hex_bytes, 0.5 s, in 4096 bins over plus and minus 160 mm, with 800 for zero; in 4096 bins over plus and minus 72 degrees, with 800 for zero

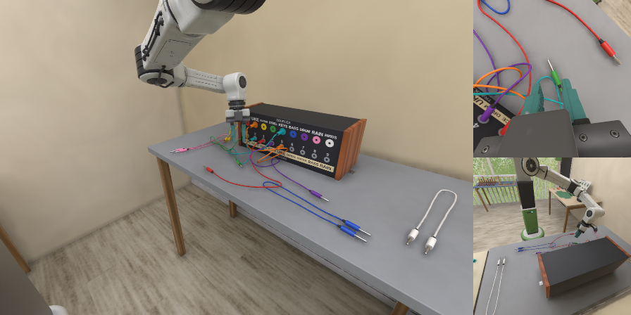R -2 332 834, 3 97 -26, -99 0 -10, 30. Base. Camera 1289, -2 45 90, 100 3 0

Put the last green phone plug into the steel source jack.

8298319848357F8739AD4800800800
